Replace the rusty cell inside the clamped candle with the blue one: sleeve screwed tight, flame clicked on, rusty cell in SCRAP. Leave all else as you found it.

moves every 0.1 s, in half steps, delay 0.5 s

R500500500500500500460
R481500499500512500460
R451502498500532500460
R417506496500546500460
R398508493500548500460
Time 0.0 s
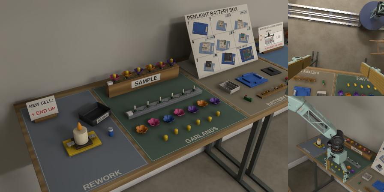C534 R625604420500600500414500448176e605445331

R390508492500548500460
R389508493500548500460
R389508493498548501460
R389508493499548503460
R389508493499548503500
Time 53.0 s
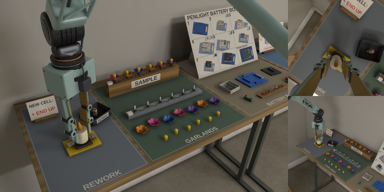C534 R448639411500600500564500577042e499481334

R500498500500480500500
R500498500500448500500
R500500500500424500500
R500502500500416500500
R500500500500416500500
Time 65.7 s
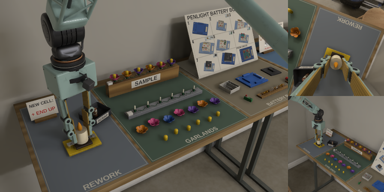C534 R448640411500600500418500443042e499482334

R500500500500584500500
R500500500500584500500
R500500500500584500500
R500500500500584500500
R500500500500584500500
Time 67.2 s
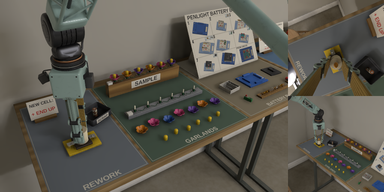C534 R448640411500600500507500600042e499482335

hold
hold
R500500500500484500500
R500500500500452500500
R500500500500426500500
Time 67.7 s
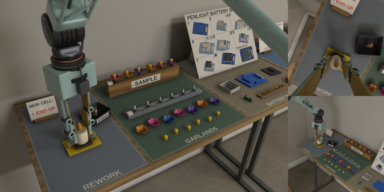C534 R448640411500600500569500573043e499482335

R500500500500416500500
R500500500500418500500
R500500500500418500500
R500500500500418500500
R500500500500416500500
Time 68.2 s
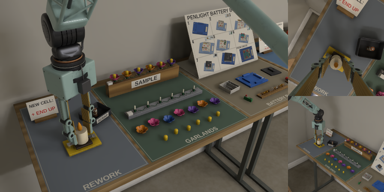C534 R448640411500600500545500589053e499482335

R500500500500416500500
R500500500500416500500
R500500500500418500500
R500500500500418500500
R500500500500418500500
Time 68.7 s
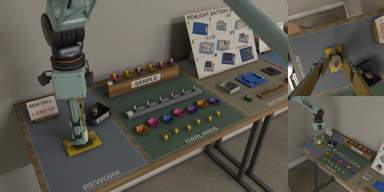C534 R448640411500600500478500598053e499482335

R500500500500418500500
R500500500500416500500
R500500500500416500500
R500500500500418500500
R500500500500418500500
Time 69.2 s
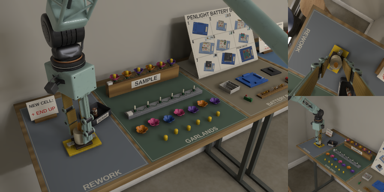C534 R448640411500600500417500555053e499482335

R500500500500416500500
R500500500500418500500
R500500500500418500500
R501500502500416500500
R501500502500416500500
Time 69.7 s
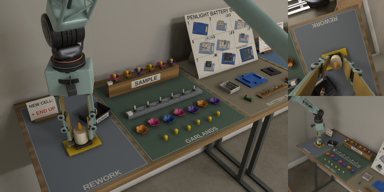C534 R448640411500600500402500482053e499482335

R500500500500418500500
R499500498500418500500
R500500500500418500500
R500500500500418500500
R500500500500418500500
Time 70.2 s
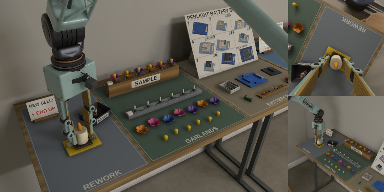C534 R448640411500600500449500414053e500482335

R500500500500418500500
R500500500500416500500
R500500500500416500500
R500500500500428500500
R500500500500458500500
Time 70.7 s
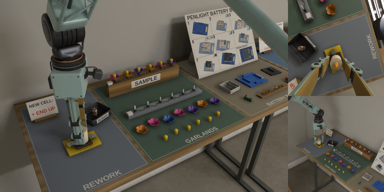C534 R448640411500600500522500402053e499482335

hold
hold
R500500500500500500476
hold
hold
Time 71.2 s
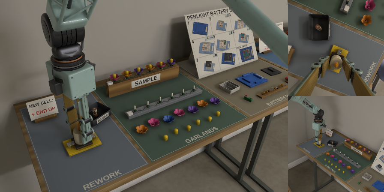C534 R448640411500600500575500434053e499482335

hold
hold
hold
hold
hold
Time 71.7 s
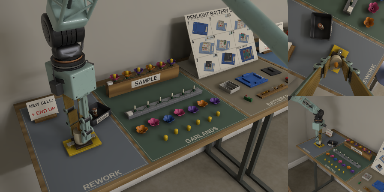C534 R448640411500600500577500436042e499482335

R500500500500536500500
R500500500500570500500
R500500500500582500500
R500500500500582500500
R500500500500582500500
R500500500500584500500
R500500500500584500500
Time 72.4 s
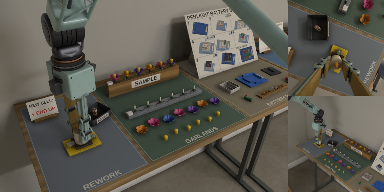C534 R448640411500600500565500424042e499482335

R500500500500584500500
R500500500500582500500
R500500500500582500500
R500500500500584500500
R500500500500584500500
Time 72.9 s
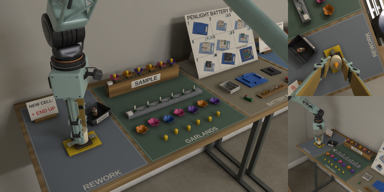C534 R448640411500600500494500400042e499482335

R500500500500584500500
R500500500500582500500
R500500500500582500500
R500500500500582500500
R500500500500584500500
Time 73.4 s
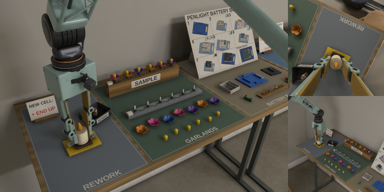C534 R448640411500600500421500438042e499482335

R500500500500584500500
R500500500500584500500
R500500500500584500500
R500500500500582500500
R500500500500584500500
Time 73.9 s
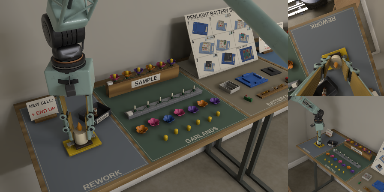C534 R448641411500600500400500510042e499482335

R500500500500584500500
R500500500500582500500
R500500500500580500500
R500500500500570500500
R500500500500560500500
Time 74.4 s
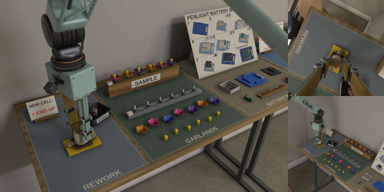C534 R448641411500600500429500571042e499482335

R500500500500556500500
R500500500500556500500
R500500500500556500500
R500500500500552500500
R500500500500538500500
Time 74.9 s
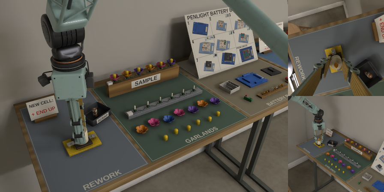C534 R448641411500600500497500600042e499482335

hold
hold
hold
R500500500500502500513
hold
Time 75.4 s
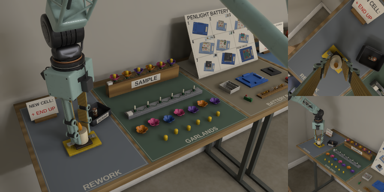C534 R448641411500600500539500592043e499482335

hold
hold
hold
hold
R500482500500502500534
R500452500
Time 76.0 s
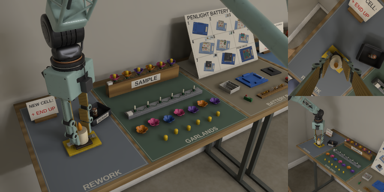C534 R448641411500600500540500592056e499482335

R503418496
R507400492
R516404475
R535424448
R544452434
R542476440
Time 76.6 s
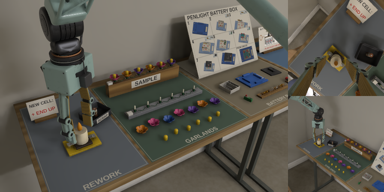C534 R448634411500600500541500591086e500480333

R528494459
R513502482
hold
R500502500
hold
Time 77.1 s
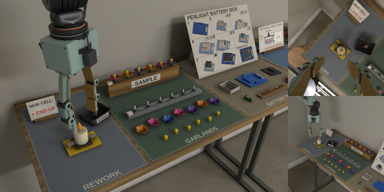C534 R456614399499600502541499591090e508456321

hold
hold
hold
hold
hold
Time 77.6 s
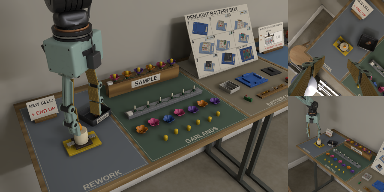C534 R458614397500600500541500591090e509455320

hold
hold
hold
hold
hold
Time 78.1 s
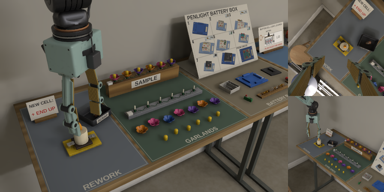C534 R458615397500600500541500591090e509455321

hold
hold
hold
hold
hold
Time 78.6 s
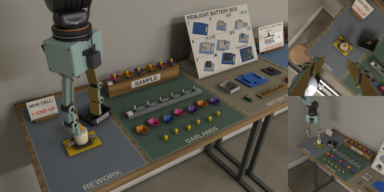C534 R458615397500600500541500591090e509455321

done
